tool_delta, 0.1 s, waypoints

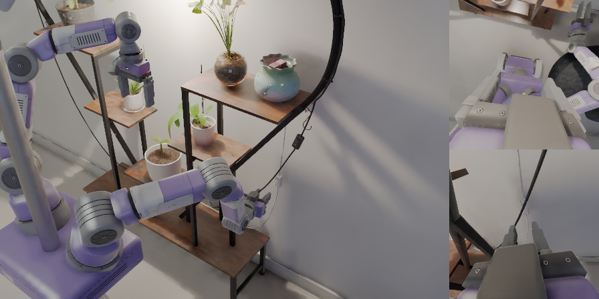R 127 1167 1320, 46 25 85, 88 0 -48, 33. L -272 727 1273, 0 100 0, 80 0 -60, 94. Camera 1766, -1 59 81, 100 1 0

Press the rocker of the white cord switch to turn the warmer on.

R503501462501499500561 L500500501
